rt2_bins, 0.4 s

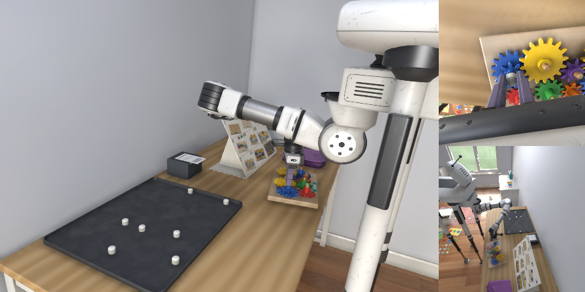R 464 -258 71, 0 1 -100, 49 -87 -1, 19. Base. Camera 59 761 553, 56 -77 -32, -80 -60 5

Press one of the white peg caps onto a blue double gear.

0 128 128 121 128 128 128 255 128 128 128
